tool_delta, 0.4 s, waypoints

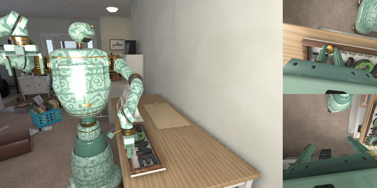R -532 89 667, 0 100 0, 91 1 41, 110. L -65 494 605, 2 100 1, -20 -1 98, 24. Base. Camera 548, 0 29 96, 100 1 0

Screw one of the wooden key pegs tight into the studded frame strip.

R500500500 L500501500500501600510 B500500500
